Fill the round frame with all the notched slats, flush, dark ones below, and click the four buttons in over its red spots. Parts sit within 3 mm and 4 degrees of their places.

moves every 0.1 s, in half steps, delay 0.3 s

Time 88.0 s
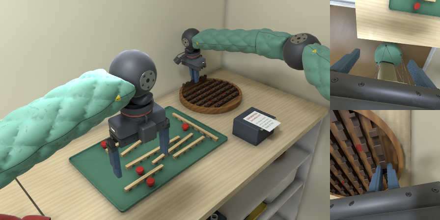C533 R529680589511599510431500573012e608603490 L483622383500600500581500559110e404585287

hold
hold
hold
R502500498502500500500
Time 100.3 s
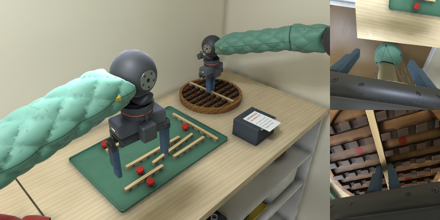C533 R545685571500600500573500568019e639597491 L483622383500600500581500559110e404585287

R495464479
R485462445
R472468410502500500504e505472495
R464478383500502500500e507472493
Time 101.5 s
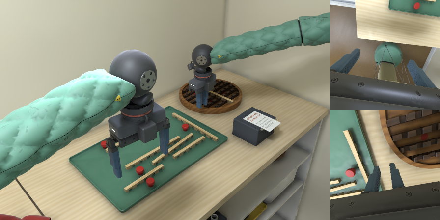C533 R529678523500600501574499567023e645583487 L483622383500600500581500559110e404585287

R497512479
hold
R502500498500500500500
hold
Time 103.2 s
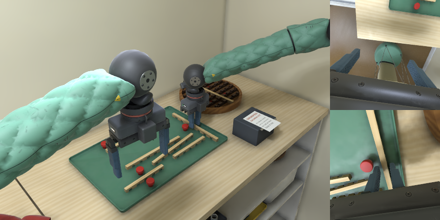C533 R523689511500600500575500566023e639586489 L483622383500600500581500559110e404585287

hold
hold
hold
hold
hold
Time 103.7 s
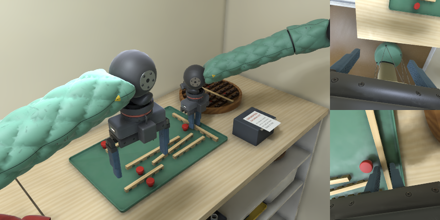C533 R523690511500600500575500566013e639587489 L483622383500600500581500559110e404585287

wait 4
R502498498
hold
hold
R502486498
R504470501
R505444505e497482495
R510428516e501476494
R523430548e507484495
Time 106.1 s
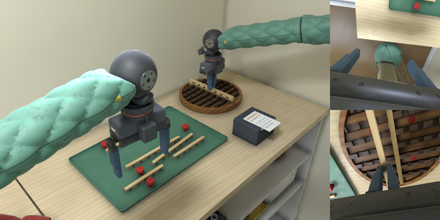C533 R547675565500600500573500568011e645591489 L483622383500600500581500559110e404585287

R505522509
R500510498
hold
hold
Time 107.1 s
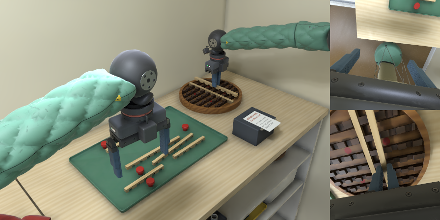C533 R552681576500600500573500569011e642596491 L483622383500600500581500559110e404585287

hold
R501498496
R501502496502500500500
R501504496
R501506496
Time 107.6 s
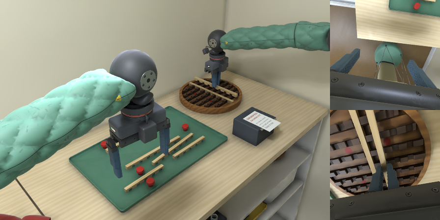C533 R552681576500600500573500569011e642596491 L483622383500600500581500559110e404585287

R501506496
R500508498
R500506498
R501504496
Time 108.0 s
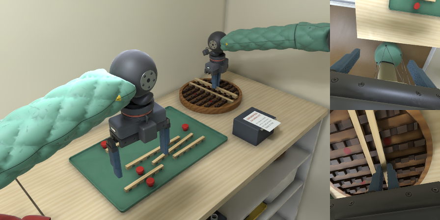C533 R552683576500600500573500569011e643596491 L483622383500600500581500559110e404585287

R501500496
hold
hold
hold
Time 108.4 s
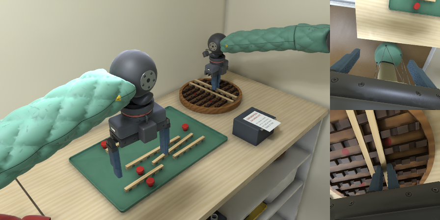C533 R552685576500600501573500569011e642597491 L483622383500600500581500559110e404585287

R500498498498500500510
R500498498498500500508
hold
hold
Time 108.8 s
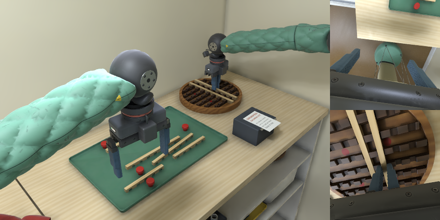C533 R552685576499600501573500568011e643597491 L483622383500600500581500559110e404585287

R501488496
R501476496
R492466485502494500500
R476462462502484500500
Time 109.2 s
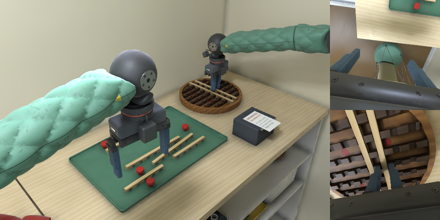C533 R551685576500600500573501568019e642598491 L483622383500600500581500559110e404585287

R454466432500472498504e480482497
R438476409500462498500e474482498
R428488395500456500500e469490501
R424494391500452500500e467494501
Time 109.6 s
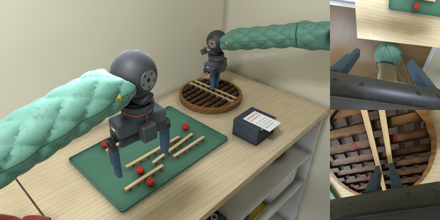C533 R548679571499600501568500574019e644595490 L483622383500600500581500559110e404585287

R426498393498454500500e461498502
R426498393498454500500e457500501
R428496393500454500500e451500502
R424496391500454500500e445500501
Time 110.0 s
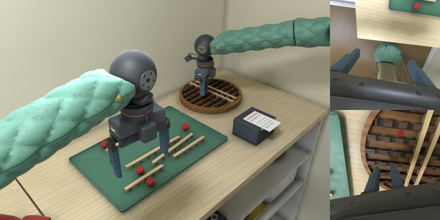C533 R532677548500600501538499593023e641589489 L483622383500600500581500559110e404585287

R426496391500454500500e443502501
R428498393498454500500e439504500
R426498391498454500500e433506499
R428496395500454502500e432502497
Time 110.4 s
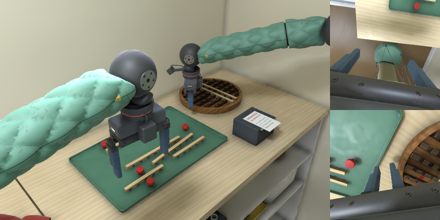C533 R519677529500600501511499599023e636588489 L483622383500600500581500559110e404585287

R428498395500454502500
R426496391500454500500
R428498393498456500500
R430500395498456500500e414510490
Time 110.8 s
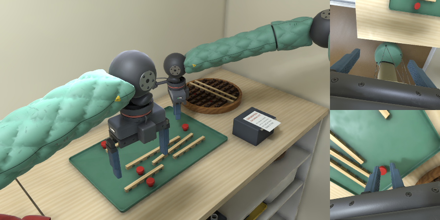C533 R501677505500600501473499596023e623586488 L483622383500600500581500559110e404585287

R438500407500460500500e423510490
R448498419500464500500e431510489
R467504444500476502500e449514492
R481510469500486502500
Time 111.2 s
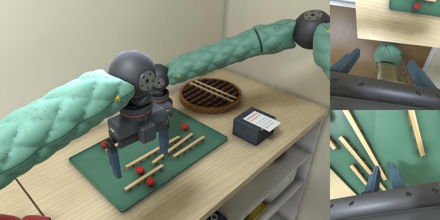C533 R486678484500600501445500584023e608585486 L483622383500600500581500559110e404585287

R494510489
hold
hold
hold
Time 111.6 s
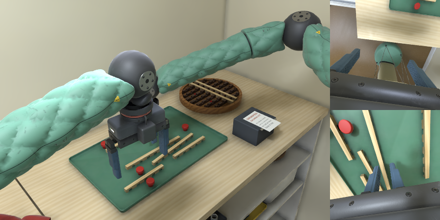C533 R481680476500600501435500576023e603586485 L483622383500600500581500559110e404585287

hold
hold
R504498501
R506498501
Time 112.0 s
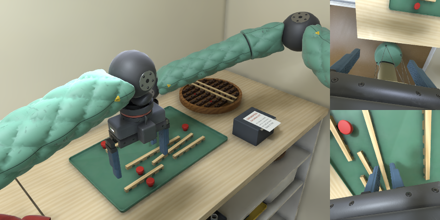C533 R481680476500600501435500576023e602586485 L483622383500600500581500559110e404585287

R506498501
hold
hold
R507504497
R509512493
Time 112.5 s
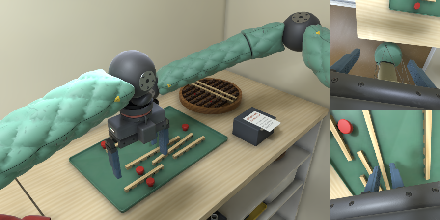C533 R481680476500600501435500576023e603587485 L483622383500600500581500559110e404585287

R512524490
R514532488
R511534492
R507528497
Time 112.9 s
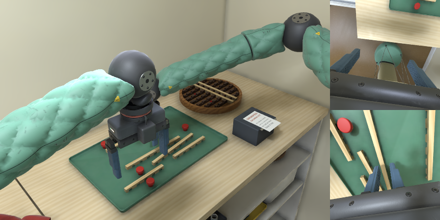C533 R482682475500600501435499576023e603587486 L483622383500600500581500559110e404585287

R502518500
R502510498
R502502498
hold
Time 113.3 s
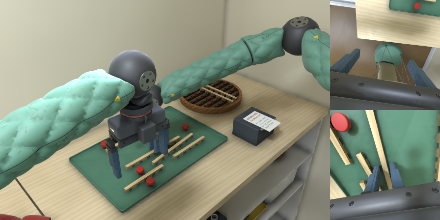C533 R483689474500600501435500576023e603591486 L483622383500600500581500559110e404585287

R502498500500498500477
hold
hold
hold
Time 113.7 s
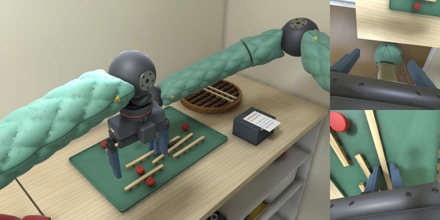C533 R483690474500600501435500576023e603591486 L483622383500600500581500559110e404585287

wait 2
R504484499
R504466501500502500500
R509440509500506500500e505478497
R519422523500512500500e517470497
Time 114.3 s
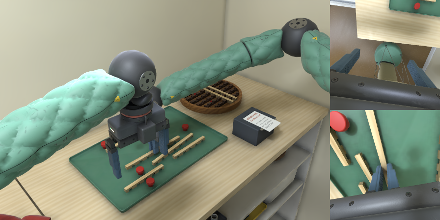C533 R483690474500600501435500576011e602591486 L483622383500600500581500559110e404585287

R539432559500528502500e538476502
R560456593498544500500
R571480613498552500500
R573492615500554500500
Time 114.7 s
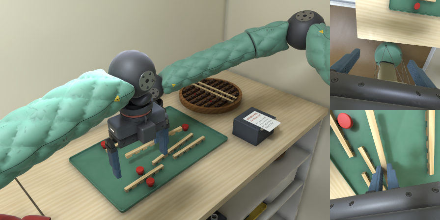C533 R486678477500600501440500580011e606586486 L483622383500600500581500559110e404585287

R571498615502554500500e547510508
R571496613502554500500e539510506
R573494613502554500500e536512506
R573496613500556500500e532516505
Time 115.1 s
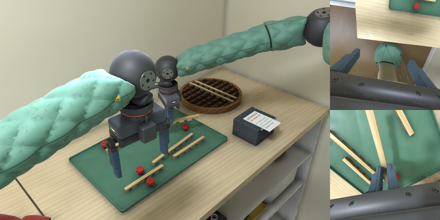C533 R499675500500600499473500596011e620585488 L483622383500600500581500559110e404585287

R573498615500556500500
R573498613500554498500
R573498615502554498500
R571496613502554500500e503518505
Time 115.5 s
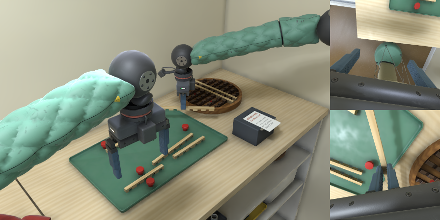C533 R514674524500600499512501599011e631585489 L483622383500600500581500559110e404585287

R571498613502556500500e495520505
R568500608500554500500e489524504
R558512592500544500500
R545522570502534500500
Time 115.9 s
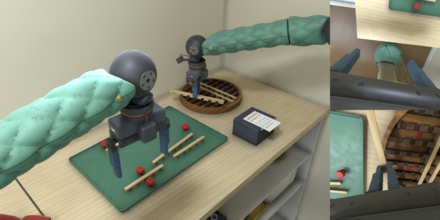C533 R530675551500600500553500585011e638588489 L483622383500600500581500559110e404585287

R526528537502518498500
R510524512
R500512498
hold
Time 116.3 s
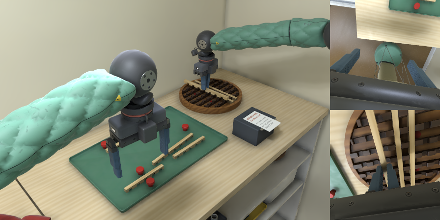C533 R540679566500600499573500569011e638593490 L483622383500600500581500559110e404585287

hold
hold
hold
hold
R499496496
